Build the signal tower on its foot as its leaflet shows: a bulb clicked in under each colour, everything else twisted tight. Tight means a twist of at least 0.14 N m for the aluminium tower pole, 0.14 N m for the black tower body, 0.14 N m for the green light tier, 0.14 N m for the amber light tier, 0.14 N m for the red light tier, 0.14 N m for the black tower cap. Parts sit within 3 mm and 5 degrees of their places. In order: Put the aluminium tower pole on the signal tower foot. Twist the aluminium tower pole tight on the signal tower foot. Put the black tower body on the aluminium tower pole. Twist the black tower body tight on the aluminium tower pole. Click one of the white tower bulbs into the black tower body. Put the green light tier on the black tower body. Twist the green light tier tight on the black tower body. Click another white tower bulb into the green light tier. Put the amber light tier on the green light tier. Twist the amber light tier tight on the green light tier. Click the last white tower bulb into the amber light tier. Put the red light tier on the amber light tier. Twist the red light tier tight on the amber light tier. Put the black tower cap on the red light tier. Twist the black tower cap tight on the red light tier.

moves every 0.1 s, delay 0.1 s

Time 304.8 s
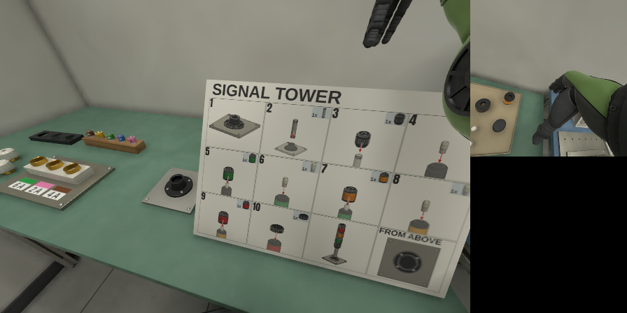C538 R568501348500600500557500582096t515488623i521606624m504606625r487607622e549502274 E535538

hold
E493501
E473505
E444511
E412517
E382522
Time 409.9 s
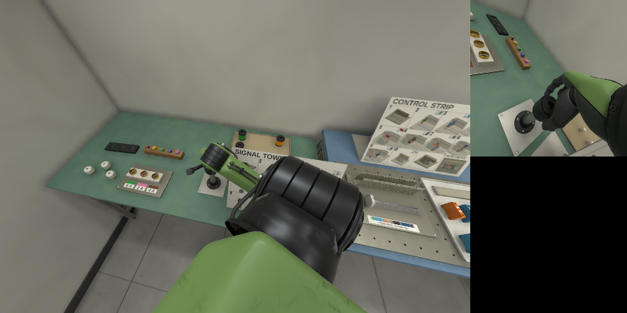C554 R473642341500600500466500594029t498516625i533576626m506545569r490542562e543629295 E448554

Rt500512500i500489499
Rt508515500i494486498
Rt511511501i493488498
Rt511509500i493490498
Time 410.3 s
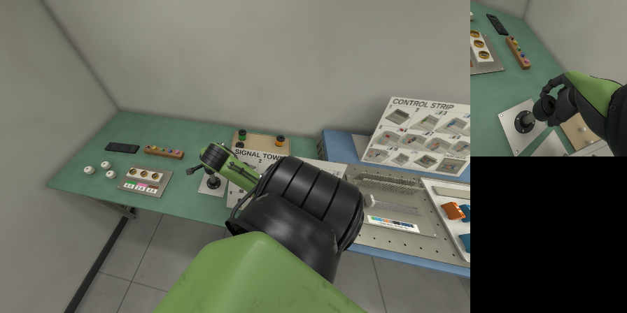C554 R473642341500600500466500594018t496524625i535569626m506545569r490542562e543629295 E448554

Rt511508500i492491498
Rt512509499i491491497
Rt513509499i490491497
Rt514510498i490491497
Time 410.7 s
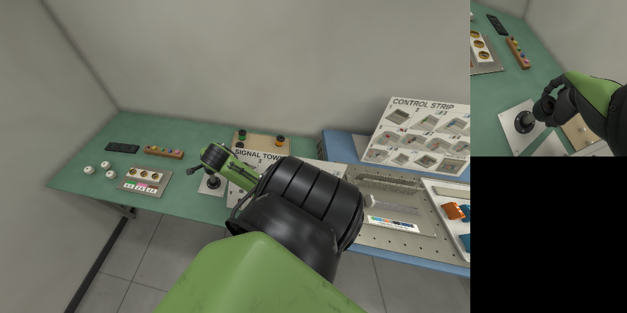C554 R473642341500600500466500594024t502520625i528572626m506545569r490542562e543629295 E448554

Rt514511497i490489497
Rt513512497i491488497
Rt512513498i493487498
Rt506500500i495500500
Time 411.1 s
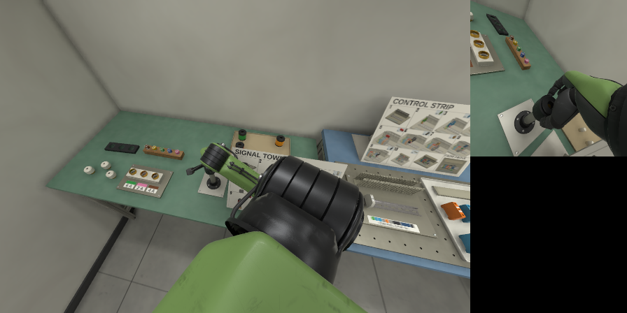C554 R474642341500600500466500594029t515517625i516575625m506545569r490542562e543629295 E448554

Rt503498500i498503500
Rt501496500i499504500
Rt498496500i502503500
Rt490498500i510501500
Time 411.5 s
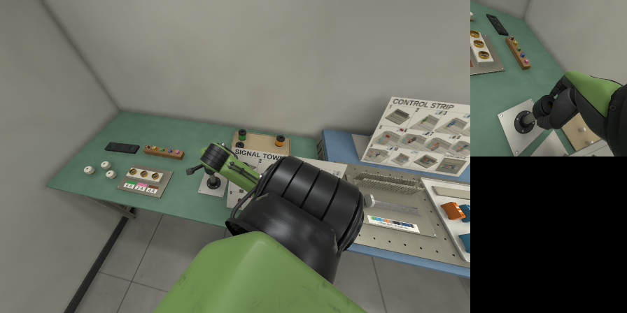C554 R473642341500600500466500594034t517513625i514579626m506545569r490542562e543629295 E448554

Rt481503500i517497500
Rt478507500i520493500
Rt485509500i514492500
Rt496511500i504490499
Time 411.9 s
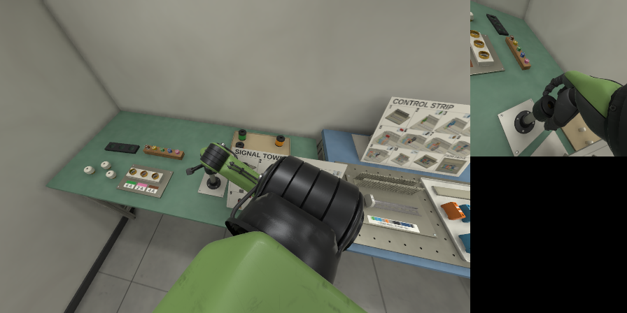C554 R473642341500600500466500594027t495518625i535574626m506545569r490542562e543629295 E448554

Rt506514500i496487498
Rt509515500i493486498
Rt511510500i493489498
Rt511509500i492490498
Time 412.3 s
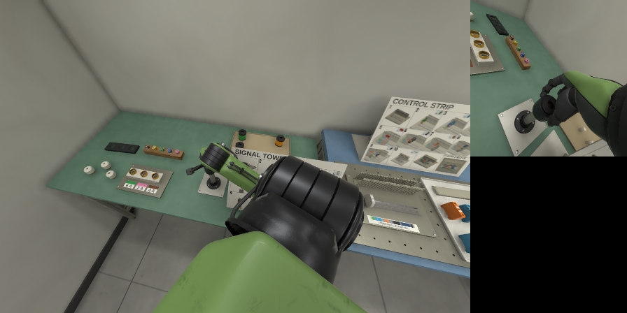C554 R473642341500600500466500594018t496524625i534569626m506545569r490542562e543629295 E448554

Rt513508500i492491498
Rt513509499i491491497
Rt514509498i490491497
Rt515510498i490490497
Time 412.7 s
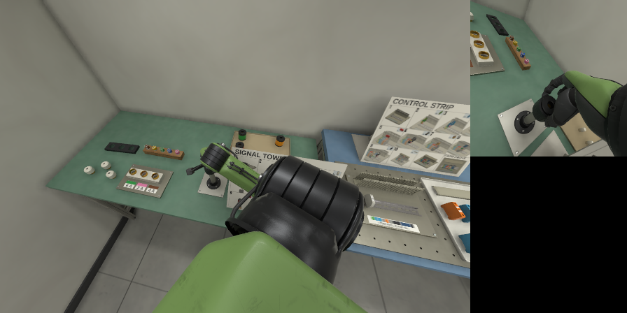C554 R473642341500600500466500594025t504519625i527573626m506545569r490542562e543629295 E448554

Rt514512497i490489497
Rt513513498i492488498
Rt510514497
Rt504511498i498489499
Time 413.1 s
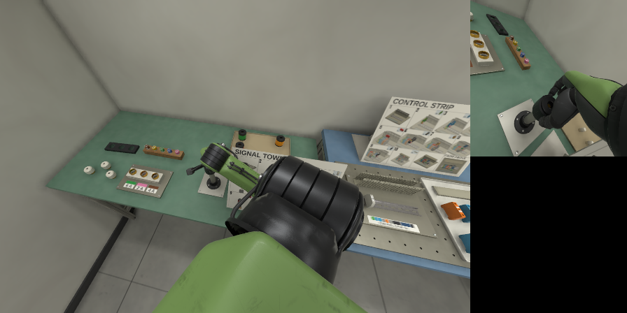C554 R474642341500600500466500594029t516517625i515576626m506545569r490542562e543629295 E448554

Rt501503499i499497500
Rt501496500i499504500
Rt501495500
Rt500496500
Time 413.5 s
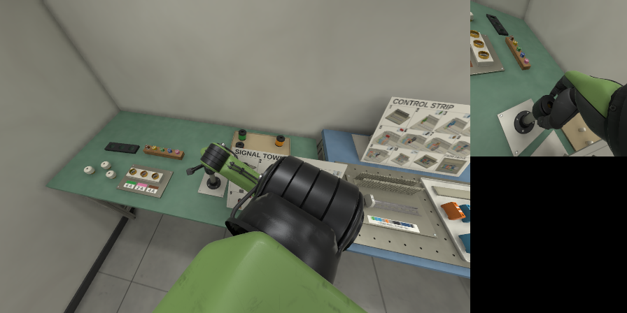C554 R474642341500600500466500594033t518514625i513579626m506545569r490542562e543629295 E448554

Rt498498500i501502500
Ri502501500
Rt501500500i500499500
Rt500501500i500500499m500499502r500500501
Rt499500500i501501500m500499505r500498504
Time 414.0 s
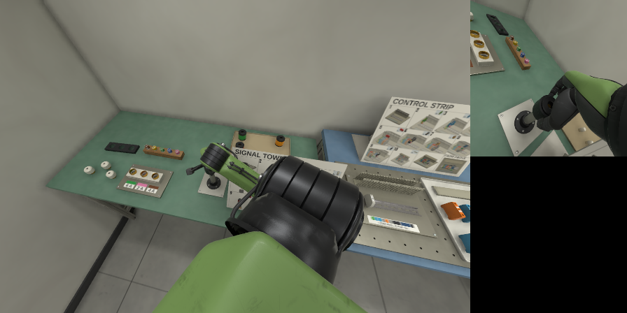C554 R473642341500600500466500594035t517512625i514580626m506545570r490542562e543629295 E448554

Ri501501500
Rt498505500i500495500r500499503
Rt499505500i500495500
Ri500495500
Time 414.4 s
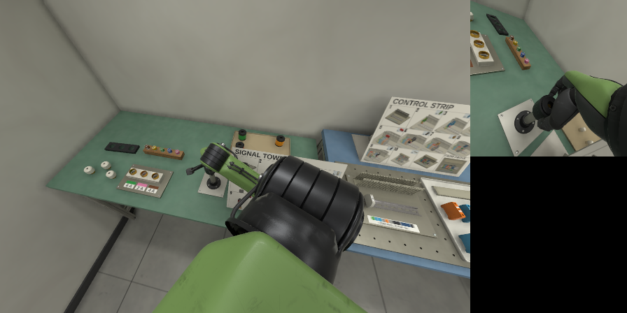C554 R473642341500600500466500594031t515515625i515578625m506544574r490540566e543629295 E448554

Rt500500499i501500500
Rt500503499i500495499
Rt501508499i501491499m500500497r500500498
Rt501512499i501487498r500500497
Rm500500497
Rt500512499m500500497r500500497
Ri501488498m500500497r500500497
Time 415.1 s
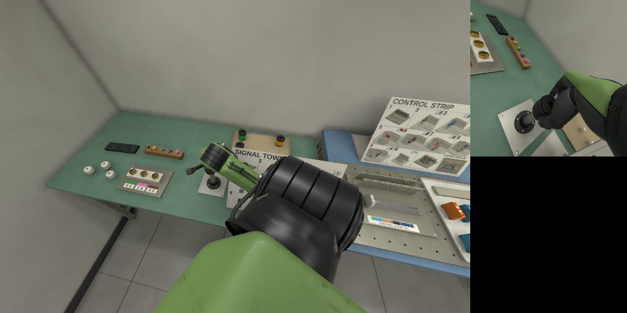C554 R473642341500600500466500594028t515517624i515577625m506544571r490540563e543629295 E448554

Rm500500497
Rm500500497r500500497
hold
Rt501511498m500500497r500501497
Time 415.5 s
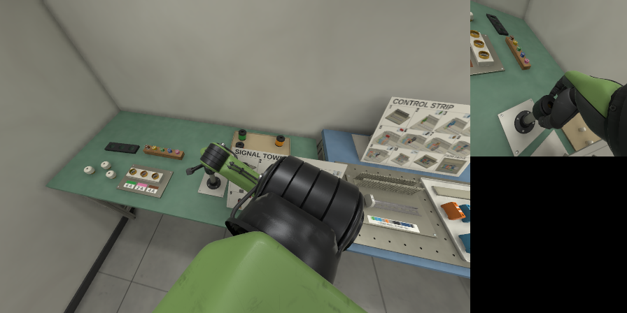C554 R473642341500600500466500594028t515517624i515577625m506544567r490540559e543629295 E448554

hold
Rm500500497r500501498
hold
hold
Rm500501499r500501499
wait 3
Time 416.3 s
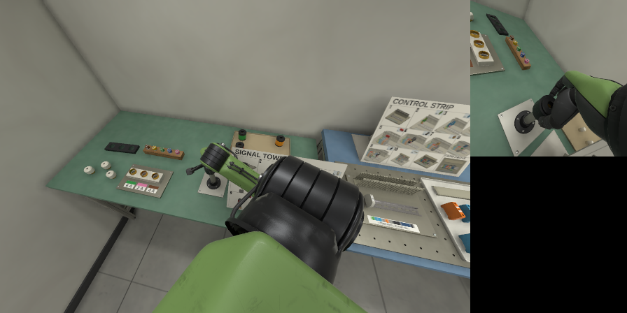C554 R473642341500600500466500594029t515517624i515577625m506545563r490542557e543629295 E448554

hold
Rt500509499i501491499m500500501r500500501
Rt500498500i500502500m500500502r500499502
Rt499495500i501505500m500500503
Rt493496500i507504500r500499502
Rt484501500i515499500m500500502r500500502
Rt479507500i520493500m500500502r500500502
Rt482509499i517491500r500500502
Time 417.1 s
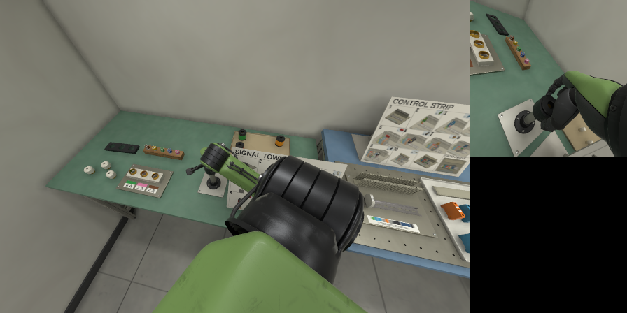C554 R473642341500600500466500594032t501515625i529578625m506545566r490542559e543629295 E448554

Rt493511499i508490499m500500502
Rt503513501i498488499r500500501
Rt509515501i493486498r500500501
Rt511510501i493490498
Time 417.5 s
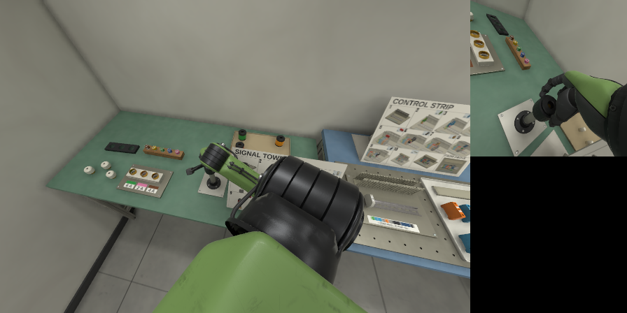C554 R473642341500600500466500594017t493524624i536568625m506545568r490541561e543629295 E448554

Rt512509501i493491498
Rt512508500i491491498m500500501
Rt513508499i491492497r500500501
Rt514508498i490492497
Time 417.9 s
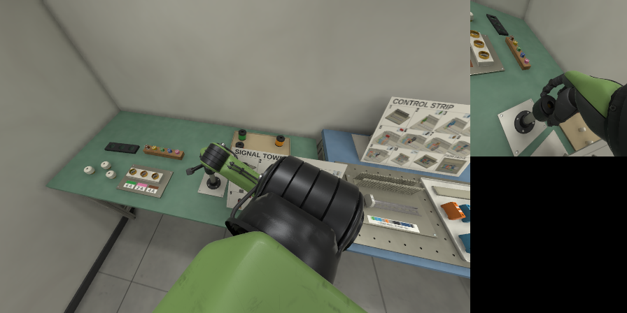C554 R473642341500600500466500594021t498522625i532571625m506545569r490541561e543629295 E448554

Rt515509498i490491497
Rt515510498i489491498
Rt514512498i490489498
Rt512513498i492488498
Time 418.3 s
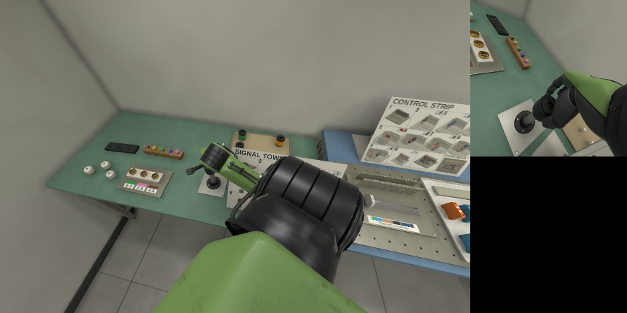C554 R473642341500600500466500594028t510517625i520576625m506545569r490541562e543629295 E448554

Rt505500500i495501500
Rt502497500i498503500
Rt500496499i500504500
Rt496497500i504503500
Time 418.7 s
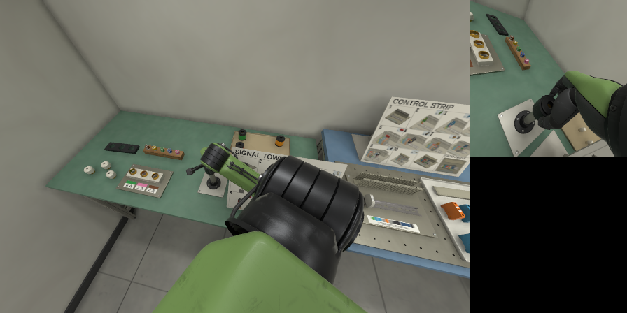C554 R474642341500600500466500594033t515514625i514579625m506545569r490541562e543629295 E448554

Rt488500500i512500500
Rt480505500i519495500
Rt480509499i520491500
Rt488510499i512490500
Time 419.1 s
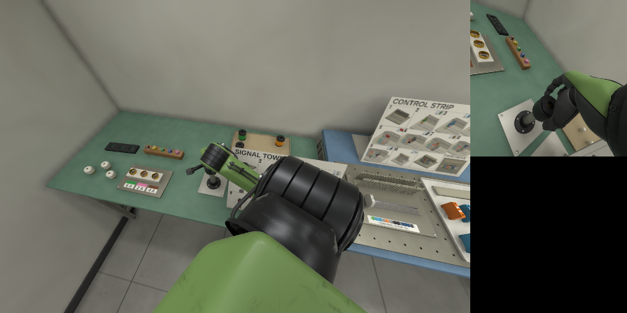C554 R473642341500600500466500594029t497517625i533576625m506545569r490541562e543629295 E448554

Rt499512500i502489499
Rt507514501i493487498
Rt510514500i492487497
Rt511510501i493490498
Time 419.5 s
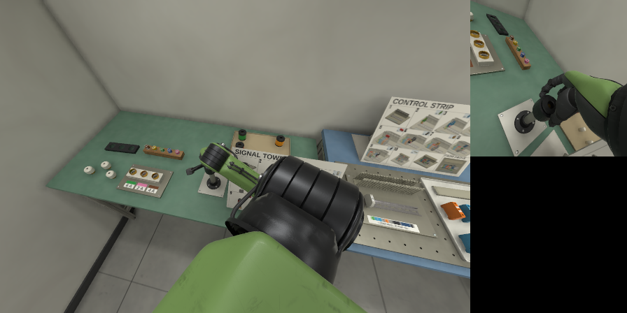C554 R473642341500600500466500594017t494524624i536568625m506545569r490541562e543629295 E448554

Rt511509500i492491498
Rt513508500i491492498
Rt514508499i490492497
Rt514509498i489492497
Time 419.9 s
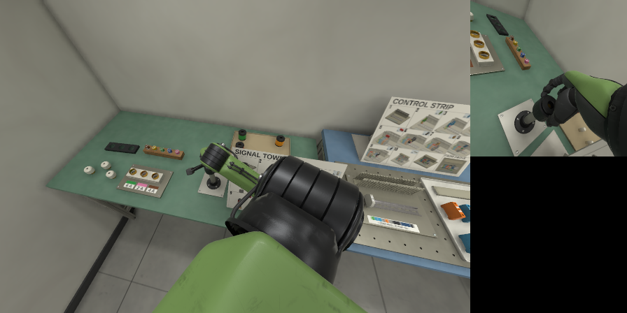C554 R473642341500600500466500594022t500521625i531572626m506545569r490541562e543629295 E448554

Rt514510498i489491497
Rt514512497i490490497
Rt512513498i492488498
Rt509514497i494488498
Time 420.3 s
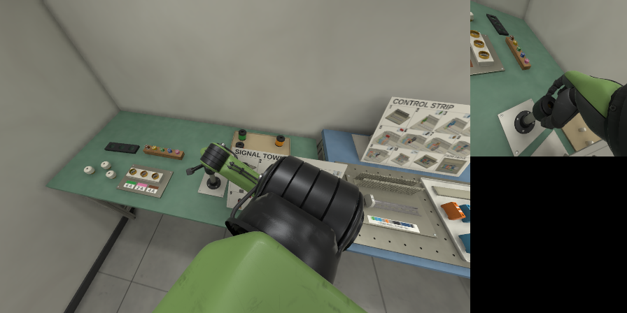C554 R473642341500600500466500594029t513517625i518576625m506545569r490541562e543629295 E448554

Rt502499499i496502500
Rt500496499i499505500
Rt497496500i502505500
Rt491498500i509502500
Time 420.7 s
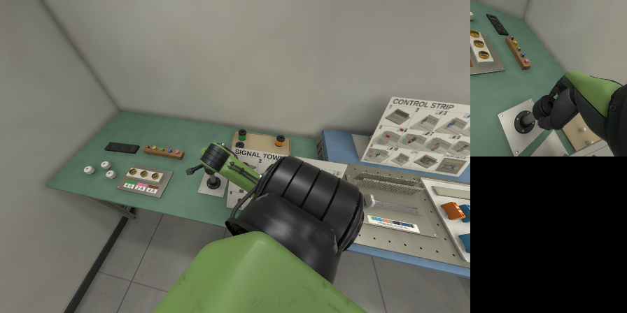C554 R474642341500600500466500594034t515514624i515580625m506545569r490541562e543629295 E448554

Rt483503500i517497500
Rt479508500i520492500
Rt484510499i515490500
Rt494511500i505489500
